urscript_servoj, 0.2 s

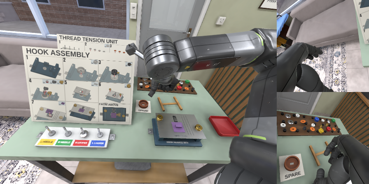R joints 151 52 -118 131 -89 108 -42, 397 -286 145, 14 0 -99, 35 -93 5, 20, tips 17 23 106, 17 71 108, 6 43 74, -10 40 66, -22 39 60. L joints 130 68 -65 100 91 -110 32, 418 370 312, 0 0 -100, -100 0 0, 96, tips 15 12 123, 21 -106 124, 4 -106 125, -13 -107 122, -28 -104 102. Torso joints 184. Base. Head -29 32. Camera 152 -42 415, 65 -41 -64, -48 -88 8
servoj([2.6390, 0.9099, -2.0609, 2.2935, -1.5585, 1.8868, -0.7377]) # right
rq_move(203) # right
set_thumb([0.017, 0.023, 0.106]) # right
set_index([0.017, 0.071, 0.108]) # right
set_middle([0.006, 0.043, 0.074]) # right
set_ring([-0.010, 0.040, 0.066]) # right
set_little([-0.022, 0.039, 0.060]) # right
servoj([2.2742, 1.1795, -1.1377, 1.7462, 1.5914, -1.9121, 0.5627]) # left
rq_move(0) # left
set_thumb([0.015, 0.012, 0.123]) # left
set_index([0.021, -0.106, 0.124]) # left
set_middle([0.004, -0.106, 0.125]) # left
set_ring([-0.013, -0.107, 0.122]) # left
set_little([-0.028, -0.104, 0.102]) # left
set_torso([0.184])
set_base([0.000, 0.000, 0.0000])
set_head([-0.5051, 0.5597])

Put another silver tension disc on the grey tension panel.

servoj([2.6063, 1.0561, -2.1353, 2.2224, -1.7238, 1.9102, -0.7962]) # right
rq_move(202) # right
set_thumb([0.016, 0.023, 0.106]) # right
set_index([0.016, 0.071, 0.108]) # right
set_little([-0.021, 0.039, 0.060]) # right
servoj([2.2705, 1.1810, -1.1394, 1.7490, 1.5906, -1.9085, 0.5633]) # left
set_torso([0.185])
set_base([0.000, 0.000, -0.0002])
set_head([-0.5040, 0.5599])
